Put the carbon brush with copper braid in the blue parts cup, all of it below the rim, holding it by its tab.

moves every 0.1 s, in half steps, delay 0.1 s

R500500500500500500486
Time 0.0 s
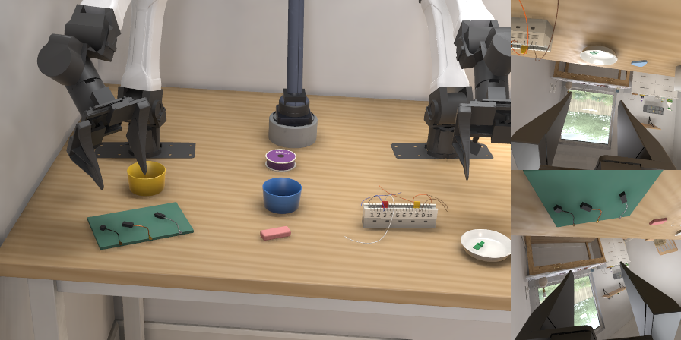C528 R450665553548557433583495556075 L603666561491547412598488483075

R503502497503502503500
R509506495507504504477
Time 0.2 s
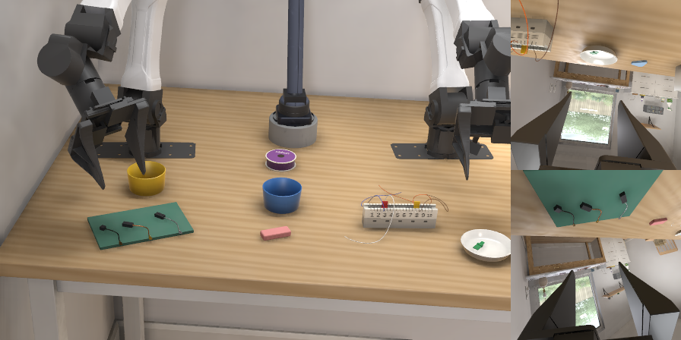C528 R450665553548557434583495556061 L603666561491547412598488483075

R520516489514508509500
R533526483522512515486
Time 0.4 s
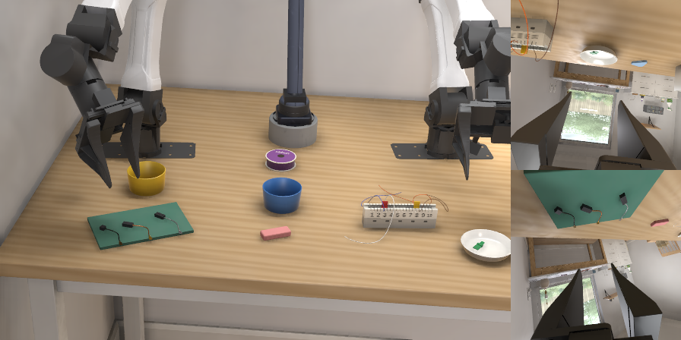C528 R452666553546560435584495554048 L603666561491547412598488483075

R542540480528516521500
R545552477529518522486
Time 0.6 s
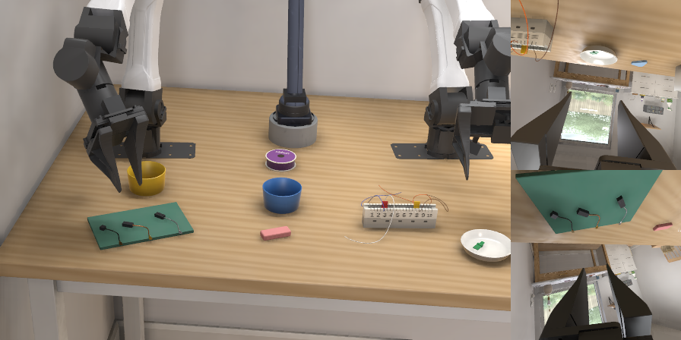C528 R455670551539568438586495550034 L603666561491547412598488483075

R539558480532518522500
R529558484532518522500
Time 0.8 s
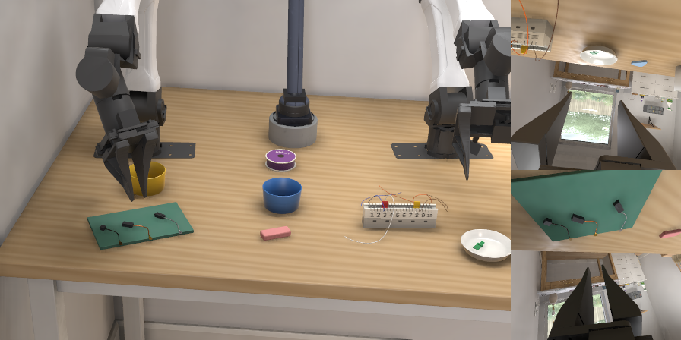C528 R459675549532576443589497545020 L603666561491547412598488483075

R519546488526516519500
R510534493521512516500
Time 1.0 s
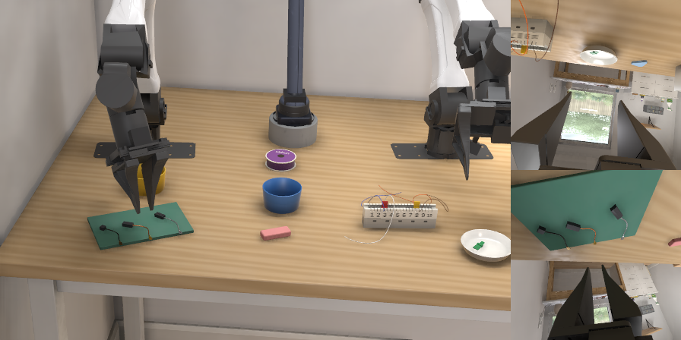C528 R461679548524582448592498540020 L603666561491547412598488483075

R506520497515508510500
hold
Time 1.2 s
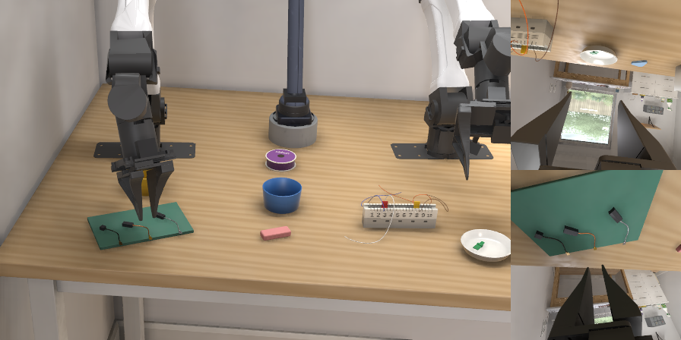C528 R461681547519585451593500537020 L603666561491547412598488483075

hold
hold
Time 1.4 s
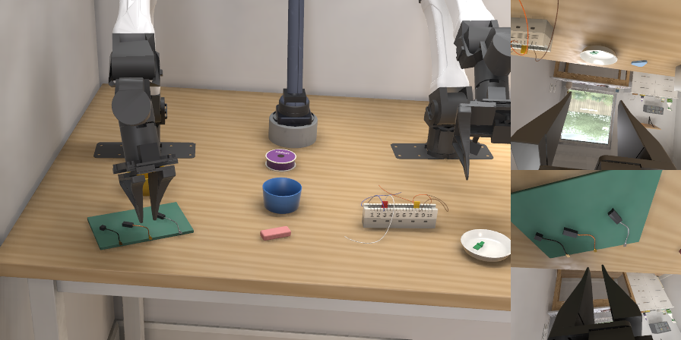C528 R461682548519586452593500537020 L603666561491547412598488483075

R503508497500500500500
R504516496499500499500
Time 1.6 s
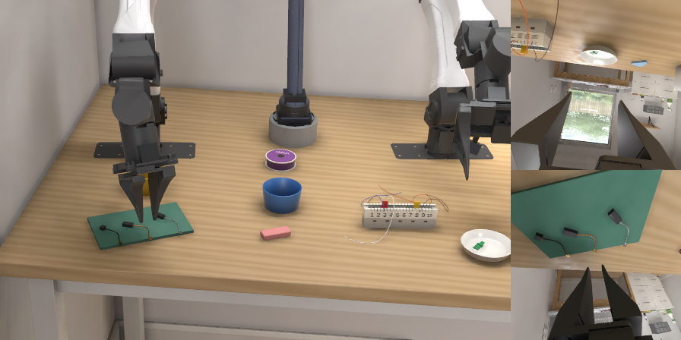C528 R461682547519586453593500537020 L603666561491547412598488483075

R503526494496502498500
R506534497496502498500
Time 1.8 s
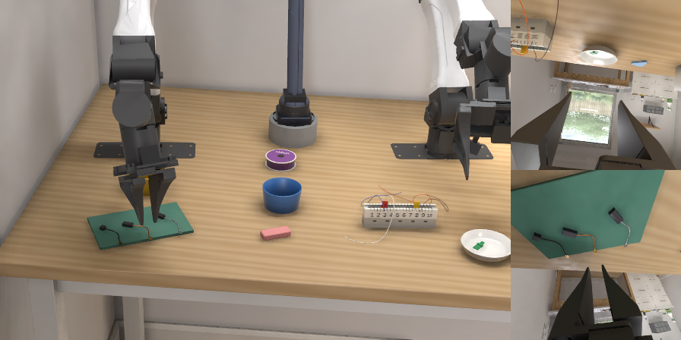C528 R461683547519585451593500536020 L603666561491547412598488483075

R506540497496502498500
R504538499496502498500
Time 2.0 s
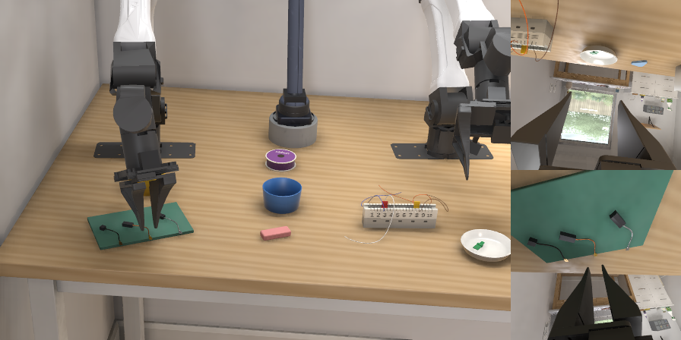C528 R462686546519584450593500536020 L603666561491547412598488483075

R501530499496500498500
R501522501
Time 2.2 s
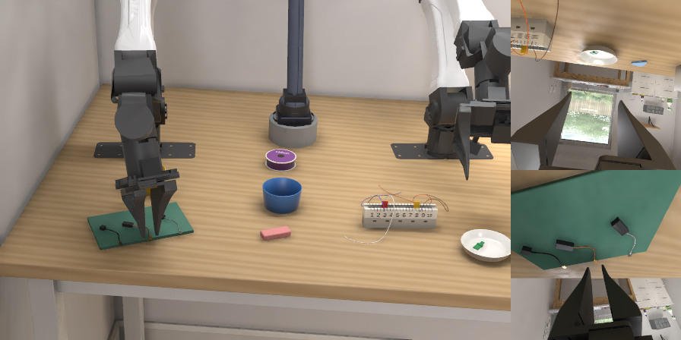C528 R462689546519584449594500535020 L603666561491547412598488483075

R503514503
R498510504
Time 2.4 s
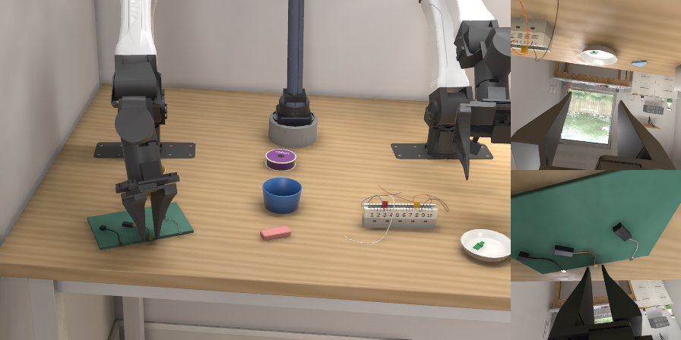C528 R462690546520583448593500536020 L603666561491547412598488483075

hold
hold
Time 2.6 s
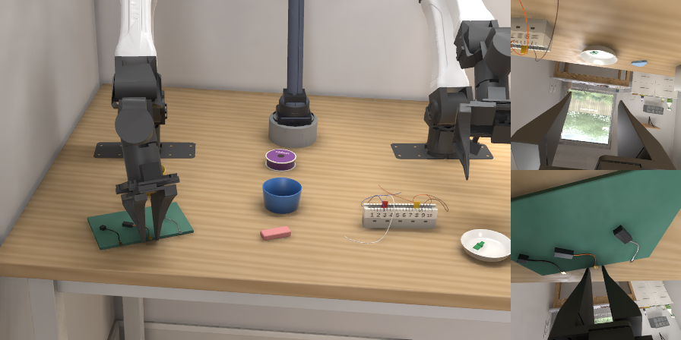C528 R462690546519583448593500536020 L603666561491547412598488483075

hold
R500506503500500500480
hold
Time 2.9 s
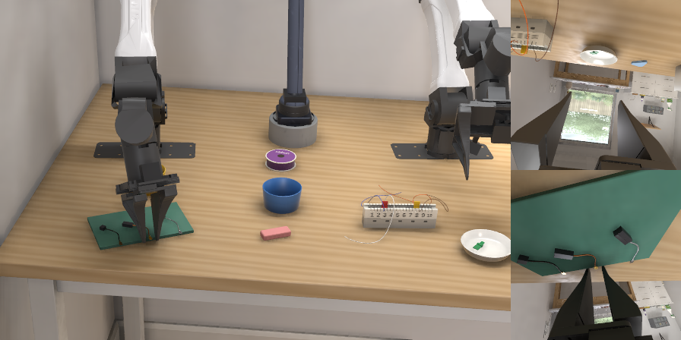C528 R462690546519583448593501536015 L603666561491547412598488483075

hold
hold
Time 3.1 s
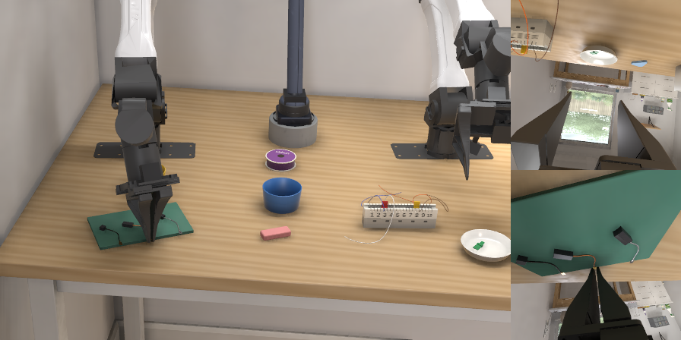C528 R462691546520583447593500536004 L603666561491547412598488483075

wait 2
R500496503
R501486501503498500500
R501468501503496500500
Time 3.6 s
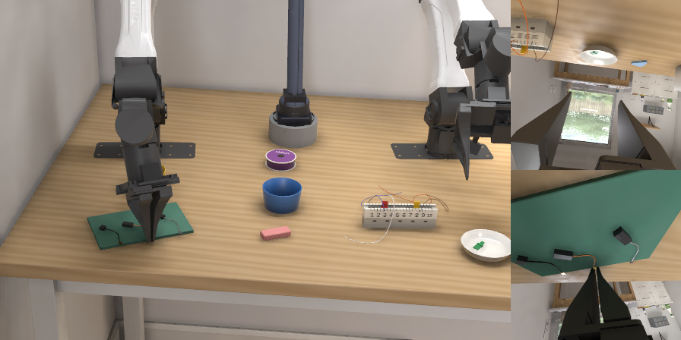C528 R462690547520583448593500536004 L603666561491547412598488483075

R506446500500492500500
R505420506497492500500
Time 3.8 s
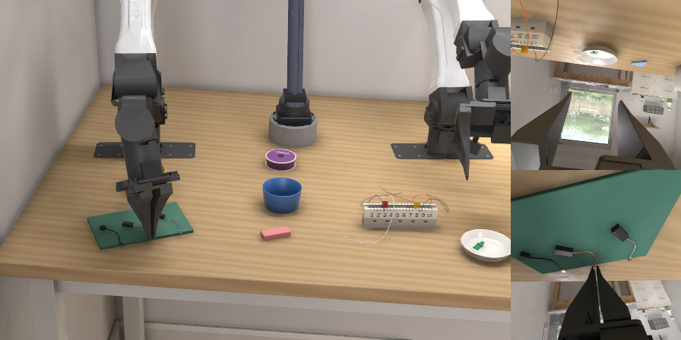C528 R462687547521584450593500538004 L603666561491547412598488483075

R508402514497490500500
R516388526499490501500
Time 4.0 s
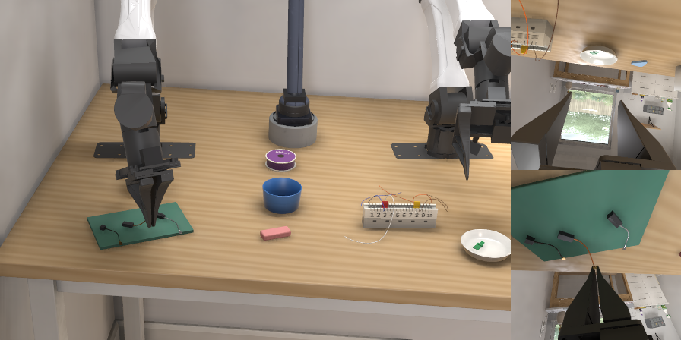C528 R463679548522583449592500540004 L603666561491547412598488483075

R529384533499490501500
R555396541499490501500
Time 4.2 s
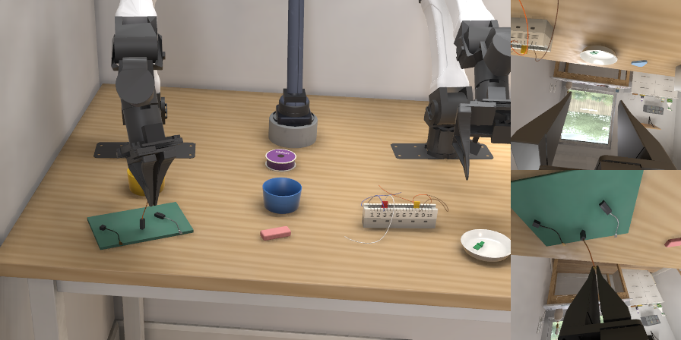C528 R465670550523583450591501542004 L603666561491547412598488483075

R579416546500490500500
R602448550500490500500
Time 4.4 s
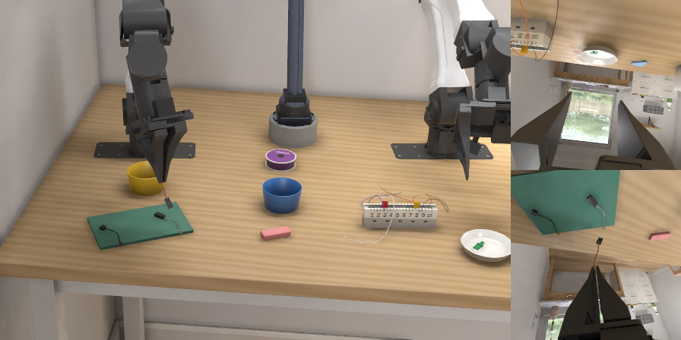C528 R471662554524583450589501545004 L603666561491547412598488483075

R612472548500490500500
R617488549499492501500
